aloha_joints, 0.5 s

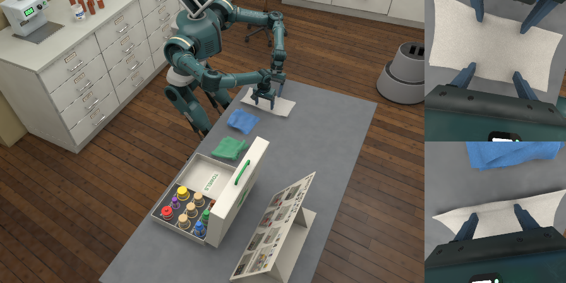R joints 97 31 -112 95 -82 66 151, 477 -111 28, 0 11 -99, -100 2 0, 78. L joints 80 25 -92 91 -88 62 -28, 473 -7 29, 0 -41 -91, -100 1 -1, 81. Torso joints 327. Base. Camera 1024 -1455 1343, -38 56 -74, 87 49 -8
[1.403, 0.440, -1.608, 1.586, -1.537, 1.083, -0.483, 0.74, 1.695, 0.549, -1.955, 1.652, -1.425, 1.148, 2.641, 0.71, 0.327, 0.000, 0.000, 0.000]

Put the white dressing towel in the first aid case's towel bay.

[1.380, 0.432, -1.619, 1.570, -1.553, 1.062, -0.493, 0.74, 1.671, 0.543, -1.965, 1.642, -1.443, 1.126, 2.641, 0.71, 0.327, 0.000, 0.000, 0.000]
